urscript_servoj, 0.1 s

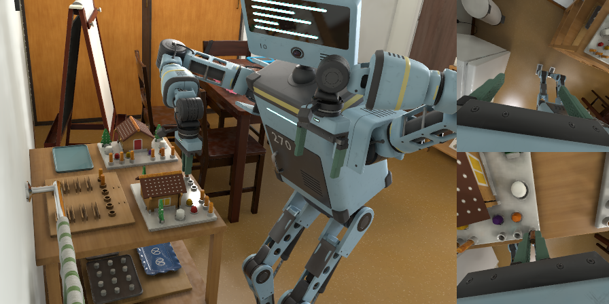R joints 136 44 -114 128 95 -74 86, 386 -180 50, 0 0 -100, -10 -99 0, 11. L joints 23 126 35 126 -43 90 -132, 316 295 289, 0 0 -100, 0 -100 0, 110. Torso joints 415. Base. Camera 1024 932 740, -52 -73 -43, -83 55 8
servoj([2.3655, 0.7763, -1.9947, 2.2410, 1.6584, -1.2856, 1.5042]) # right
rq_move(229) # right
servoj([0.4036, 2.2044, 0.6069, 2.1953, -0.7579, 1.5668, -2.3005]) # left
rq_move(0) # left
set_torso([0.415])
set_base([0.000, 0.000, 0.0000])

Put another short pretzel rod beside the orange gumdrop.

servoj([2.3595, 0.7759, -1.9979, 2.2411, 1.6501, -1.2812, 1.5064]) # right
rq_move(231) # right
set_base([0.000, 0.000, 0.0001])
